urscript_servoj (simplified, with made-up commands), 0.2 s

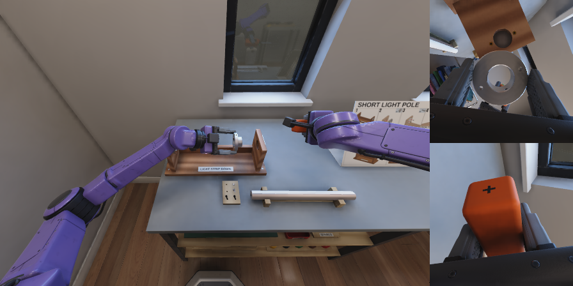R joints 163 57 24 127 -102 -70 -172, 558 -325 266, 79 -26 -55, 57 0 82, 46. L joints 60 32 119 98 83 45 101, 560 -66 183, 25 -91 -34, 82 1 57, 71. Torso joints 687. Base. Head 0 45. Camera 132 -1 605, 71 0 -71, 0 -100 0
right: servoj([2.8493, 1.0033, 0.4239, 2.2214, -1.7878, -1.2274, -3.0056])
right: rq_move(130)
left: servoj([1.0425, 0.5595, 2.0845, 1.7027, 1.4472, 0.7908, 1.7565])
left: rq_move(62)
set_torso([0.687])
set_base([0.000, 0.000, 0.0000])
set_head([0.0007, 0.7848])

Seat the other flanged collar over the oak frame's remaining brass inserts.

right: servoj([2.8492, 1.0009, 0.4267, 2.2190, -1.7846, -1.2266, -3.0074])
right: rq_move(157)
left: servoj([1.0375, 0.5184, 2.0718, 1.6537, 1.4471, 0.7765, 1.7340])
left: rq_move(89)
set_base([0.000, 0.000, -0.0002])
